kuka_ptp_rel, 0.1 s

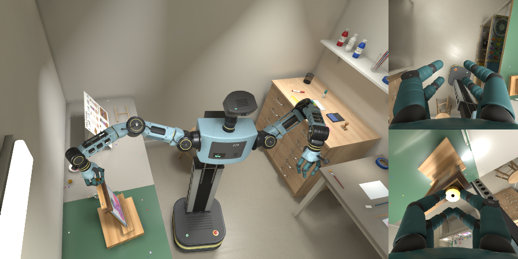R joints 24 114 -53 54 133 -100 147, 203 -681 418, -5 33 -94, -94 32 16, 20, tips 19 -18 130, 19 17 131, -19 5 127, -19 -7 127. L joints 32 131 4 119 -46 87 -51, 339 336 612, 31 0 -95, 26 -96 9, 36, tips 19 26 131, 19 -26 131, -19 -26 131, -19 26 131. Torso joints 852. Base. Camera 998 -429 1589, -69 18 -70, 13 98 12

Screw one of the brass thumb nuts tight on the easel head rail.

R: GRIP(0.0)
L: GRIP(36.3)
